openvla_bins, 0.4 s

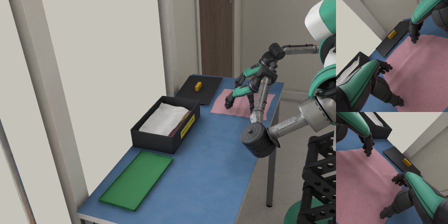R 386 -101 1803, 2 87 50, -99 -6 14, 91, tips 16 -7 124, 21 99 125, 4 99 125, -13 100 122, -28 100 105. L 320 -17 1666, 2 85 52, 80 30 -52, 91, tips 15 6 124, 21 -99 126, 4 -99 126, -13 -100 122, -28 -98 106. Base. Camera 849, -8 -87 -49

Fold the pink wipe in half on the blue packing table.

113 125 137 128 128 128 240 128 128 128 128 128 128 128 128 128 128 128 128 128 128 128 111 127 133 128 128 128 239 128 128 128 128 128 128 128 128 128 128 128 128 128 128 128 128 128 128
